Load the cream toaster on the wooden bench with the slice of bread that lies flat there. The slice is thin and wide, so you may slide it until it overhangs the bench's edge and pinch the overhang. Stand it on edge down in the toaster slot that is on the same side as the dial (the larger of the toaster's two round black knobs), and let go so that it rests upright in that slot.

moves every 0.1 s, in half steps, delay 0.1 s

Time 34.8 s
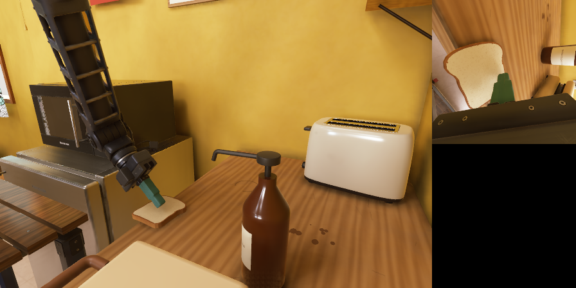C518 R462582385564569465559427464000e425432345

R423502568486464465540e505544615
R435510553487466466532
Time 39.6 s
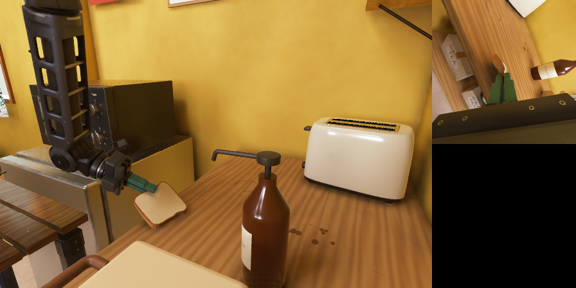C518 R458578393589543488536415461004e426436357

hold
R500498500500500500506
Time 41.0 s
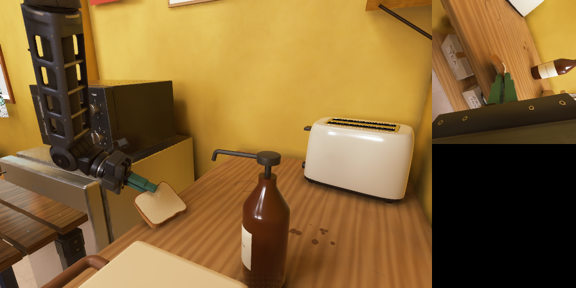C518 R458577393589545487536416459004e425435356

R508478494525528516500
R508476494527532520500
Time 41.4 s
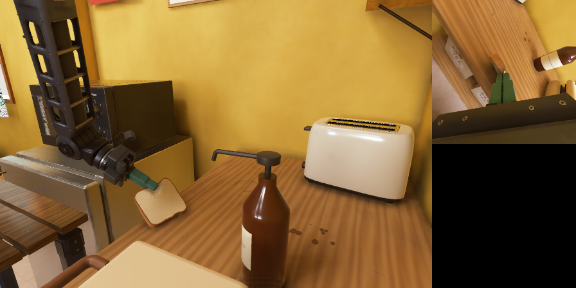C518 R459575392583553482536425445001e421430350

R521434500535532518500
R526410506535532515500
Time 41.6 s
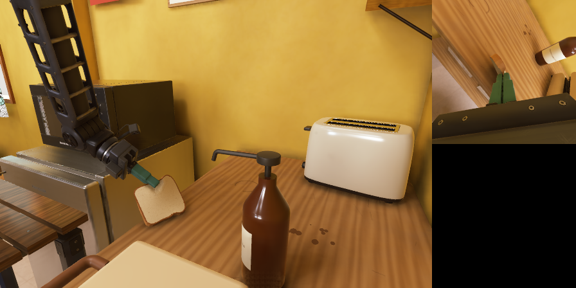C518 R460572391578559479535432436001e418426345

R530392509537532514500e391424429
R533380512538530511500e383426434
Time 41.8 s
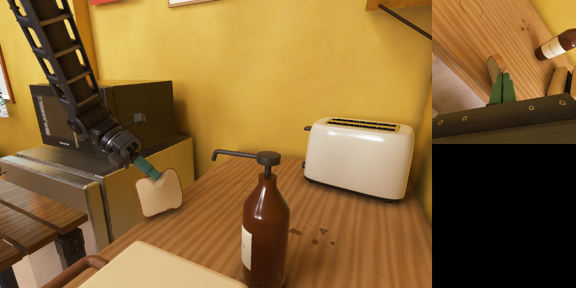C518 R462566391573565478532440427001e411421340

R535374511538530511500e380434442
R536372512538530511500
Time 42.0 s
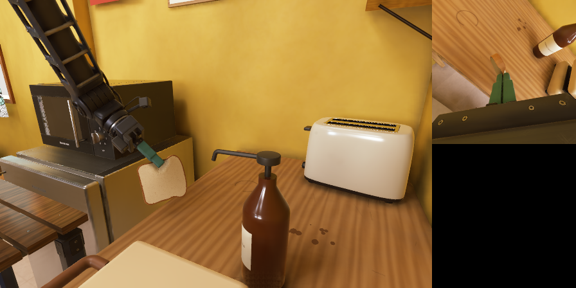C518 R465557392569569479527449418001e402415334

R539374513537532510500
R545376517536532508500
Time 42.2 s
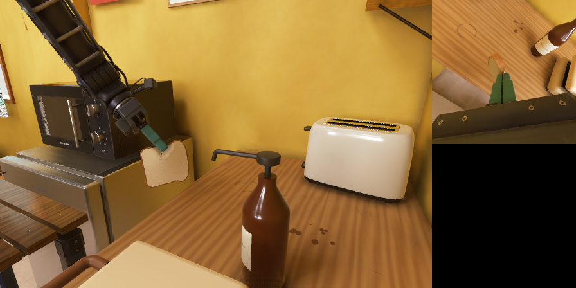C518 R467547393565573481521458412001e392409330

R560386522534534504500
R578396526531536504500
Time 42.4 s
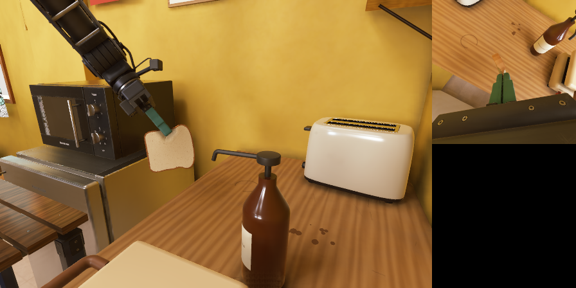C518 R470537394562577483514468406001e385406328

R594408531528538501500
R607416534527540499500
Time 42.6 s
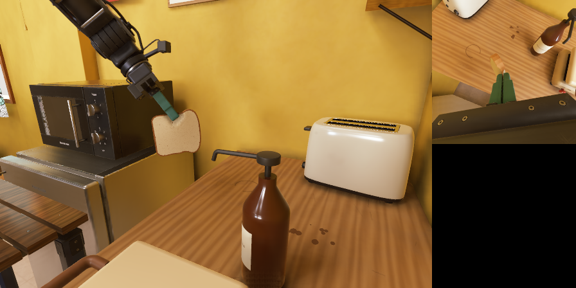C518 R476529396559579484505476403001e382405326

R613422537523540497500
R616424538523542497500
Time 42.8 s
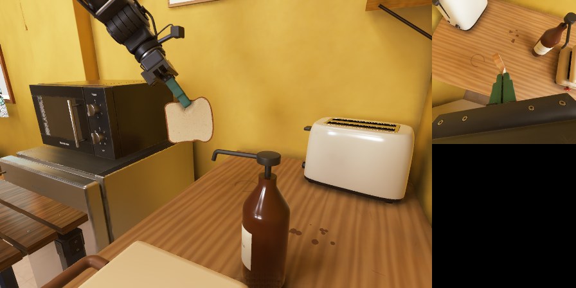C518 R484522398557580483494484402001e385406326

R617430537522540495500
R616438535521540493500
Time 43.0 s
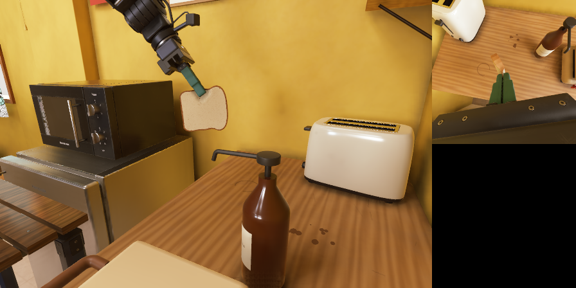C518 R493516401556581482483490402001e391409326

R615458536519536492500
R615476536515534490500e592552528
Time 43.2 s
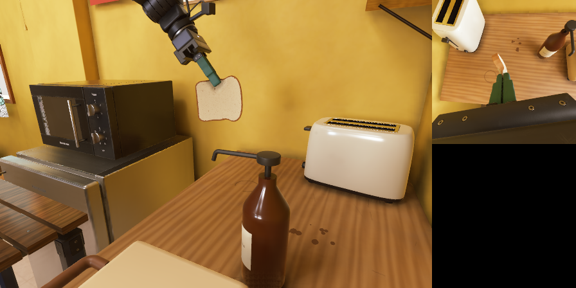C518 R502510404555581481472496404001e397411327

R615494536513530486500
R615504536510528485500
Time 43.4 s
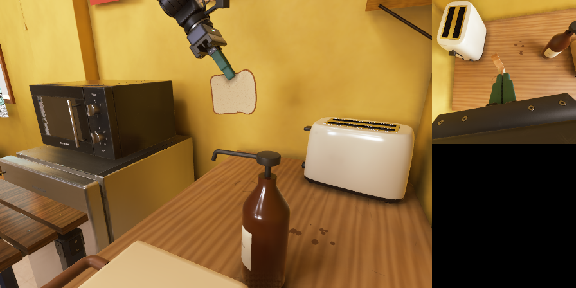C518 R511508407555581479463501407001e404415329

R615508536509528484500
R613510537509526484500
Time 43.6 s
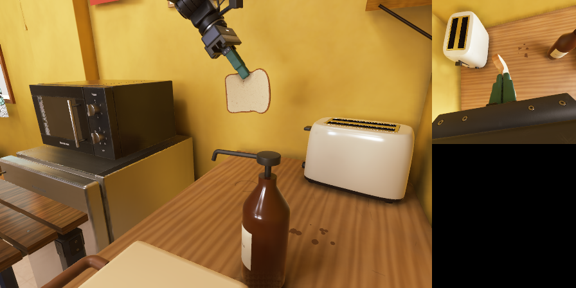C518 R520508410556580477456505410001e411420332

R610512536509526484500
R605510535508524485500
